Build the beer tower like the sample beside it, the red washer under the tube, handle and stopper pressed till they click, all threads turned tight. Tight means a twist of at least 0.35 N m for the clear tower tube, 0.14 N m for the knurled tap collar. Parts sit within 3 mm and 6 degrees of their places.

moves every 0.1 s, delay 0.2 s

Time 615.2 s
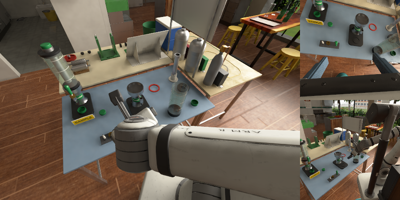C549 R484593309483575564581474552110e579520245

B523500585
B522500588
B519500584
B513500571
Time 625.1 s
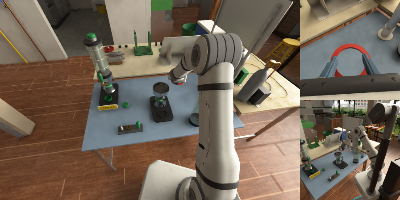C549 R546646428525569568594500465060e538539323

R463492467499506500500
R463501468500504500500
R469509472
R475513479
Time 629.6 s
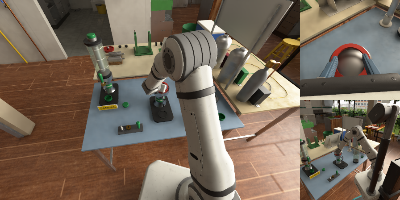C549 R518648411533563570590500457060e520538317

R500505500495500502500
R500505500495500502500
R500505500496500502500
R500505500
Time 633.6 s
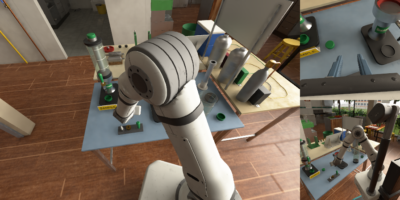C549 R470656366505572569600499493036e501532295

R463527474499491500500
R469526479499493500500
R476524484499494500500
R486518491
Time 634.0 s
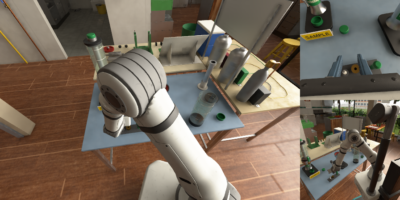C549 R455667356497573569600499506036e489539294

R494512496
R498506499500499501500
hold
hold
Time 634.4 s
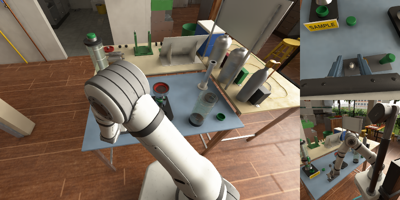C549 R451673353494573568600500509036e484543294

hold
R502504499
R502509498
R502516498
R500520499
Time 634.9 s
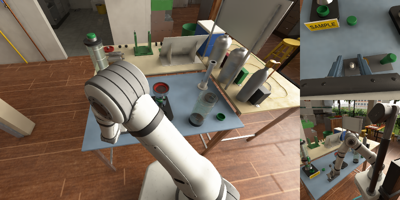C549 R451674353493573568600500510036e483545295

R500519500
R500514500500500500464
R501507500
R500503500
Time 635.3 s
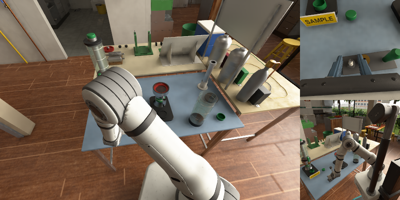C549 R452681352494573568600500509036e479550298

hold
hold
hold
hold
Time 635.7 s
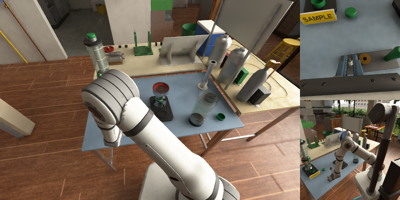C549 R452683352494573568600500509008e478551298

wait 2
R500493500
R500486500
R501478500
R503473501
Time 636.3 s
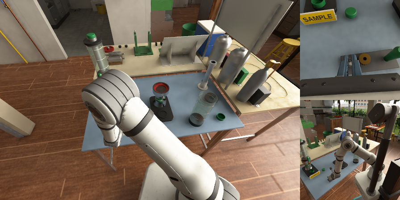C549 R452681352494573568600500509008e480549297

R511470505500502500500
R522470510500505500500
R533470515500507500500
R540471518500508500500
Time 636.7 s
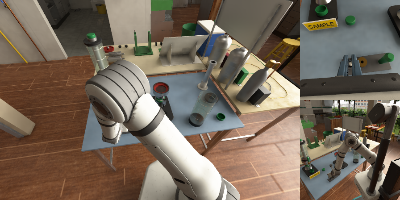C549 R455670354495573568600500508008e489540294

R544472520500509500500
R546474521500509499500
R546476521500509499500
R546477520500509500500
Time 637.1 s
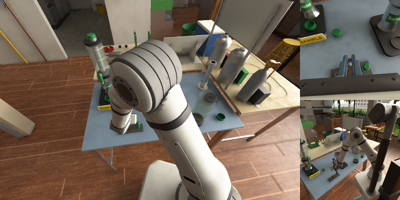C549 R471658361502573568600501496008e503531294

R547477520500510500500
R547477521500510499500
R547478521500510499500
R547479521500510500500
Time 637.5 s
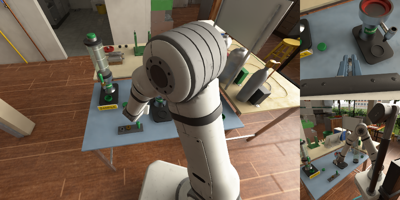C549 R491648370511573567599500483008e516525293

R547481521500510500500
R546483520500510499500
R539488517501509499500
R531495513501507499500
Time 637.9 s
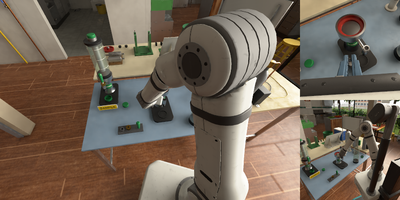C549 R511640379521574565595500469008e526522292

R520501509500504500500
R510505505500502500500
hold
R500502500
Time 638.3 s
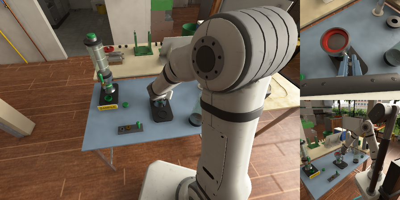C549 R522638384526573563592500461008e529522294

hold
hold
hold
R499501500
R499503500
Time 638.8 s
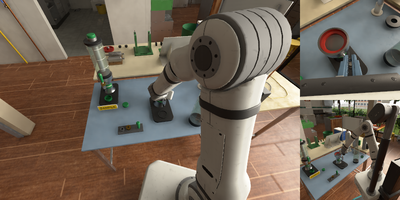C549 R523639384527573563592500461008e528523295

R499505500
R500505500
R500505500
R500504500
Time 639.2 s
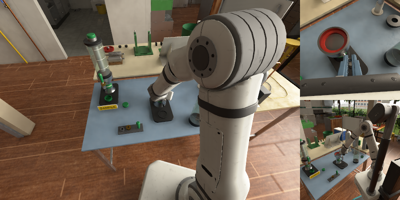C549 R522641384527573563592500461008e528523296

R500505500
R500505500
R500505500
R500505500
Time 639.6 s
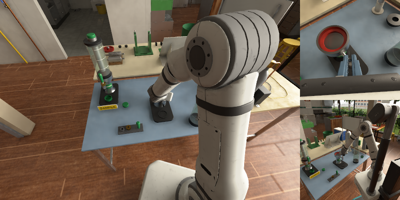C549 R522643384527573563592500461008e527524298

R500505500
R500505500
R500505500
R500505500
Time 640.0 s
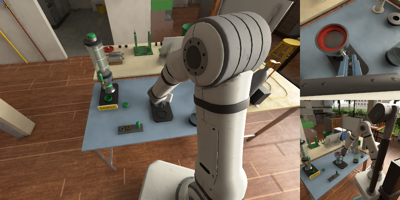C549 R522645384527573563592500461008e527525299

R500505500
R500505500
R500505500
R500504500
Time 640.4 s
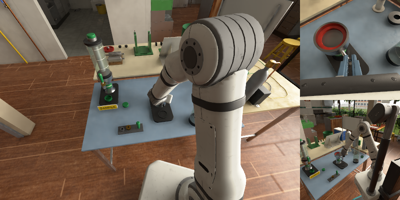C549 R522647384527573563592500461008e526526301

hold
R500502500
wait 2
R500501500499500500515
hold
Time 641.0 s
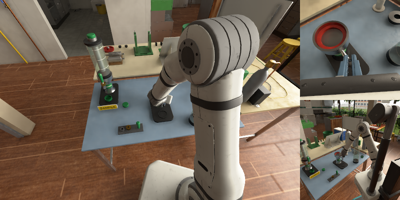C549 R522648385527573563592500461008e525526302

hold
hold
hold
hold
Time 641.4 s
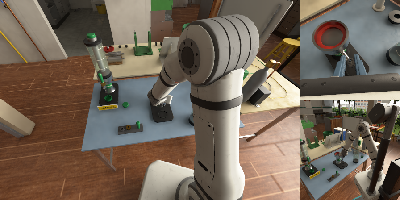C549 R522648384527573563592500461023e525526302

hold
R499495496
R496489491500499500500
R493481484501497500500
R491476479500497500524
R490478475498499501500
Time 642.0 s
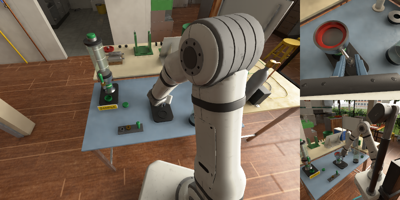C549 R521645382526573563592500462023e526524297

R487484472496500502500
R480494468495500502500
R471503466493500503500
R462512468490502504500
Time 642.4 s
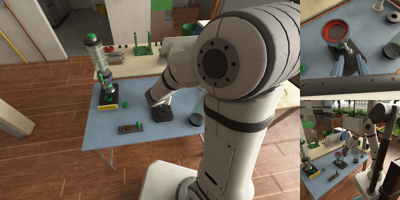C549 R516637371524576561593500464039e529519284

R457517472488503505500
R455522477486505506500
R455524481485508507500
R457525486485509507500
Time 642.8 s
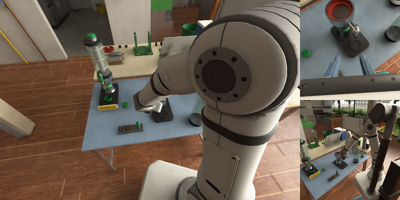C549 R503641359521583552592500462047e524519283

R460525490485510508500
R462527492486511508500
R463529495487512509500
R463533499488512509500
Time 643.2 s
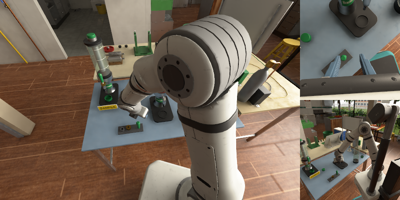C549 R485651353518593531587500451047e514524290

R465537502489511509500
R469542505490511509500
R475545507492510508500
R484542507494509506500
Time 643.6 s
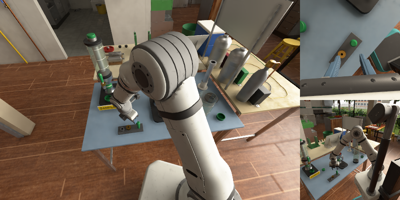C549 R470664351510599512578500437047e503534301

R491536505496507505500
R496525503497505503500
R499515501499503502500
R500507500
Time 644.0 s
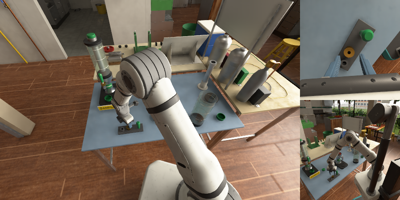C549 R462683354501600501568500427047e495548314

hold
hold
hold
R501503500
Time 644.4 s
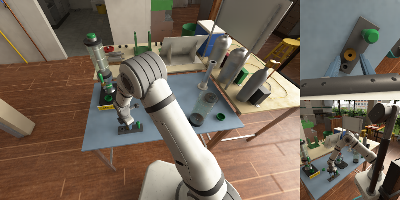C549 R462685354500600500567500426047e495549315

R501507501
R501512501
R500514500
R500512500
R500507500500500500460
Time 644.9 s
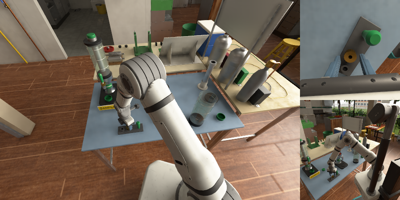C549 R462689354500600500567500426047e493552317

R500503500500500500460
R500501500500500500460
R500501500500500500460
R500500500500500500467
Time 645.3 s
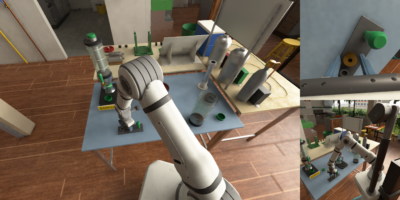C549 R462692354500600500567500426038e493553317

hold
hold
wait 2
R501494500
R501486500
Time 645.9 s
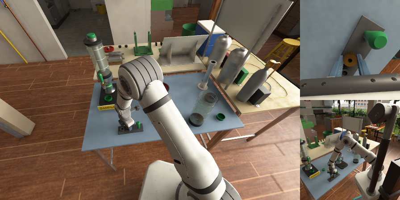C549 R462692354500600500567500426033e493553317

R501473502500498500500
R502463505500495500500
R508457512499493500500
R515456519499492500500
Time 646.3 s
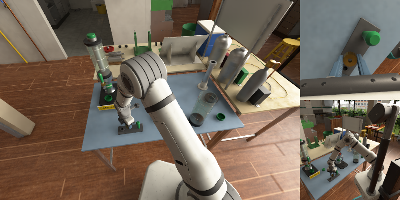C549 R462682355500600500570500428033e497547314

R521459525500490500500
R526463528500488500500
R530467528500485500500
R532470527500483500500
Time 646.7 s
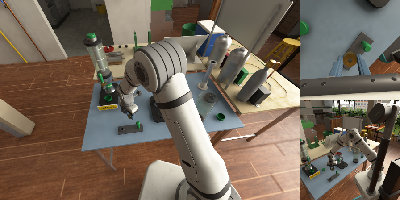C549 R471665365500600500579500439033e507539312

R533473524500482500500
R535475521500482500500
R537476520500482500500
R540476518500482499500
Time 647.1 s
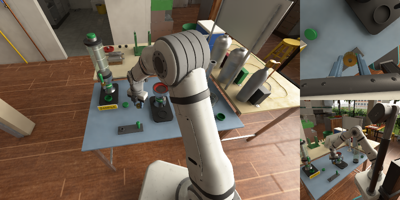C549 R484653375499600500592500461033e517535311

R543476515500484499500
R546477512500487500500
R547480509500491500500
R546484506500494500500
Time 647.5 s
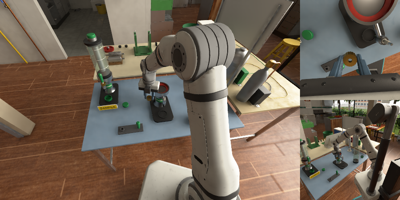C549 R502643382500600500599500483033e527531310

R539489502
R532495499500498499500
R520501498
R510505499500499500500
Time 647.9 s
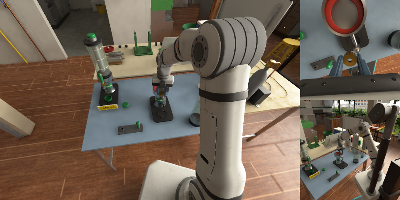C549 R519639383500600500599500489033e534528308

R504505500
hold
hold
R499499499
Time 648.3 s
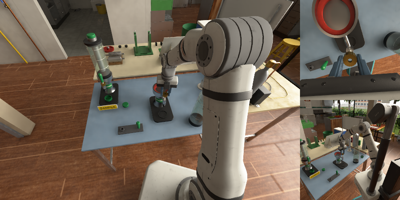C549 R522640383500600500600500490033e535528308

hold
hold
R500501500501500500500
R500503500503500500500
R500504500505500499500
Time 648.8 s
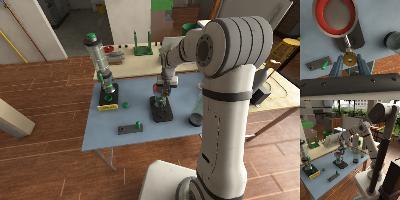C549 R522640383500600500599500490033e535528308

R500504500506500499500
R500505499505500499500
R500505500505500500500
R500505500505500500500
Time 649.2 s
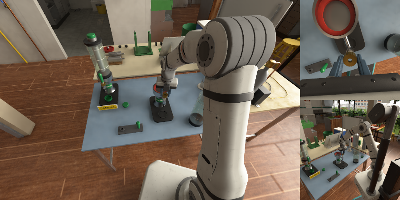C549 R522642383501600507600500490033e535527306

R500504500506500499500
R500504500505500499500
R500504500505500500500
R500505500504500500500
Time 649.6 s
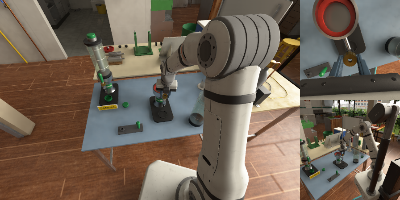C549 R522644383502599514599500490033e535526305

R500505500
R500505500
R500504500
R500503500
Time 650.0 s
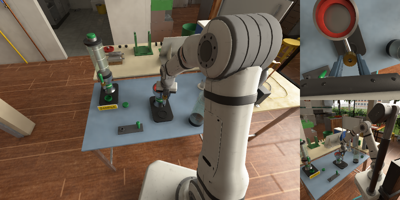C549 R522646383502598519599500490033e535527305

R500502501
R500501502
R500501502499500500500
R500501500496500500500
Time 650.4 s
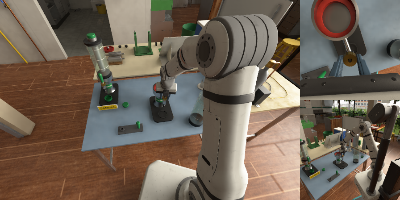C549 R522648384502598519599500490033e534527306

R500501499492500501500
R500501498490500501500
R500502498490500501500
R500503498491500501500
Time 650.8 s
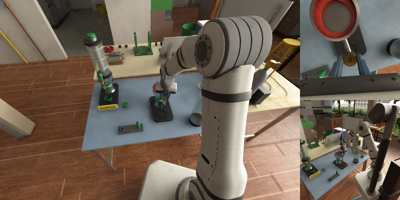C549 R522648383501599511599500490033e534529309

R500504499494500501500
R500503500
R500501500499500500500
hold
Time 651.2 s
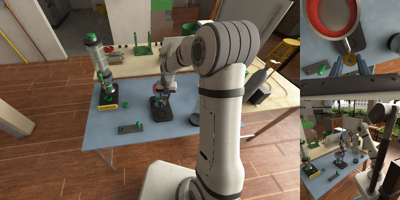C549 R522650383500600500600500490033e534531312

R500500500
hold
R500501499
R500503500
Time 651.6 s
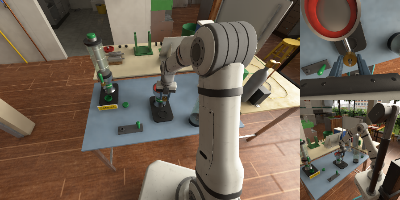C549 R522650383500600500600500490033e534532313

R500503500500512500500
R500501500500534500500
R500501500500551500500
R499501500500558499500
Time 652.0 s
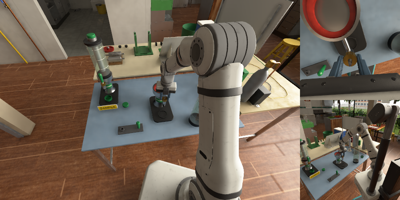C549 R522651383500600500598500478033e534532313

R499501500500558499500
R499500500500558499500
R499500500500558500500
R499500500500558500500
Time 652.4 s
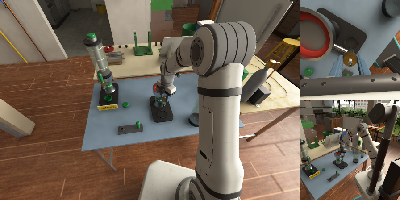C549 R522651383500600500560500420033e534532313

R499500500500558500500
R499500500500558499500
R499500500500558499500
R499500501500558500500
